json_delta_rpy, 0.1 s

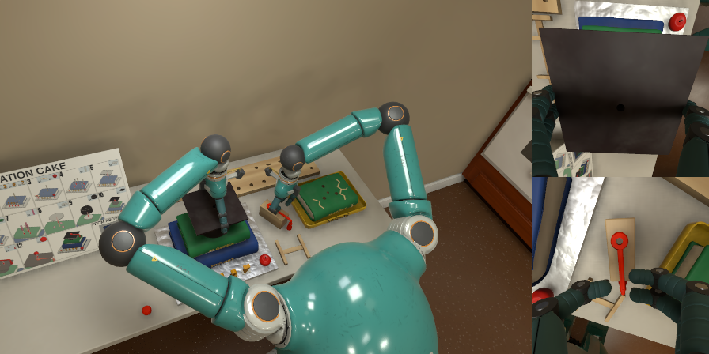R 417 -51 95, 1 0 -100, 39 -92 1, 18, tips 0 -18 130, 12 17 131, -12 17 130. L 433 179 204, -1 1 -100, -100 9 1, 126, tips 0 80 142, 12 -79 143, -12 -79 143. Base. Camera -171 463 1133, 52 -39 -76, -48 -87 11

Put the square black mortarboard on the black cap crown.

{"right": {"grip": 0.15}, "left": {"position": {"x": 0.5, "y": 0.1, "z": -3.0}}}
